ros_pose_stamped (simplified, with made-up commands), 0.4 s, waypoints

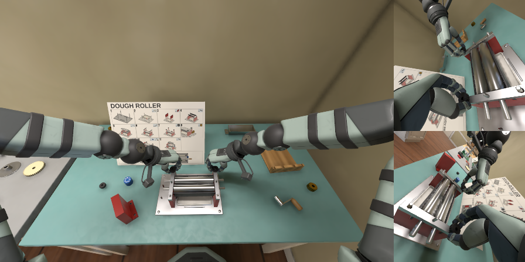R 422 -80 975, 0 -1 -100, 32 95 -1, 17, tips 13 24 104, 20 54 106, 5 54 105, -8 34 50. L 423 86 975, 1 1 -100, -53 85 0, 17, tips 13 -25 104, 20 -54 105, 5 -54 105, -8 -34 49. Base. Camera 134 -2 1481, 70 -1 -71, -2 -100 0
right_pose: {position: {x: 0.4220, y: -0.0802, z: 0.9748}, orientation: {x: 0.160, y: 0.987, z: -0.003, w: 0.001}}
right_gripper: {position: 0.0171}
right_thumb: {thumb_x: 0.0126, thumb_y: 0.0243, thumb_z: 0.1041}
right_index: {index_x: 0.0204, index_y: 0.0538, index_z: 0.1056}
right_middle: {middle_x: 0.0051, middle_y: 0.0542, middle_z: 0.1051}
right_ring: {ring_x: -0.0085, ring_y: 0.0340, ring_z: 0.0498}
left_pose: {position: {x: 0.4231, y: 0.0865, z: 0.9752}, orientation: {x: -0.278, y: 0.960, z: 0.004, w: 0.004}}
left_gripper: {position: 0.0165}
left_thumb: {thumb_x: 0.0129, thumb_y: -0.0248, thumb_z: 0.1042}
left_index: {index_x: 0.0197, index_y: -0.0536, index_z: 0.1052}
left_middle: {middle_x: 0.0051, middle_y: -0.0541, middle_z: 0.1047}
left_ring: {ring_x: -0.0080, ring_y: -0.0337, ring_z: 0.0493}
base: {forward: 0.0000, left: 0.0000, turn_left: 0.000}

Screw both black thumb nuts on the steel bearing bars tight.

right_pose: {position: {x: 0.4229, y: -0.0799, z: 0.9750}, orientation: {x: 0.533, y: 0.846, z: -0.002, w: 0.002}}
right_gripper: {position: 0.0021}
right_thumb: {thumb_x: 0.0160, thumb_y: 0.0439, thumb_z: 0.0973}
right_index: {index_x: 0.0180, index_y: 0.0426, index_z: 0.1015}
right_middle: {middle_x: 0.0052, middle_y: 0.0452, middle_z: 0.1012}
right_ring: {ring_x: -0.0085, ring_y: 0.0349, ring_z: 0.0484}
left_pose: {position: {x: 0.4255, y: 0.0873, z: 0.9746}, orientation: {x: 0.128, y: 0.992, z: 0.003, w: 0.005}}
left_gripper: {position: 0.0019}
left_thumb: {thumb_x: 0.0139, thumb_y: -0.0428, thumb_z: 0.0982}
left_index: {index_x: 0.0189, index_y: -0.0437, index_z: 0.1022}
left_middle: {middle_x: 0.0051, middle_y: -0.0462, middle_z: 0.1017}
left_ring: {ring_x: -0.0081, ring_y: -0.0347, ring_z: 0.0479}
base: {forward: 0.0003, left: 0.0002, turn_left: -0.001}
